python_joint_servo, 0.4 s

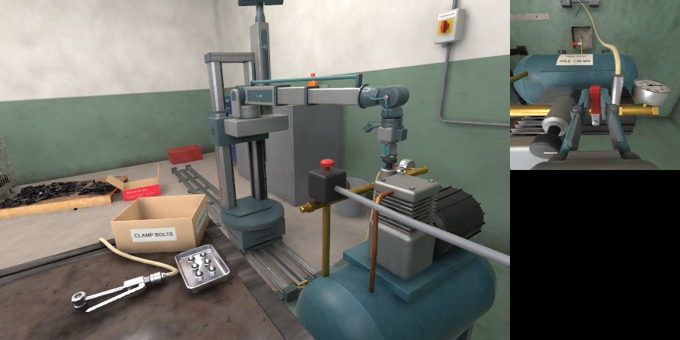R joints -7 88 171 224 0 -88 5, 899 102 92, 0 0 -100, -3 100 0, 17. Torso joints 499. Base. Camera 1453 -700 366, -85 44 -29, 47 88 -7
arm.servo_j([-0.118, 1.537, 0.171, 0.224, 0.005, -1.534, 0.085])
arm.gripper.move(0.017)
torso.move(0.499)
base.move(0.000, 0.000, 0.000)

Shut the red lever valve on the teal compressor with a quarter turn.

arm.servo_j([-0.115, 1.581, 0.171, 0.224, -0.001, -1.584, 0.044])
arm.gripper.move(0.050)
base.move(0.000, 0.000, -0.001)
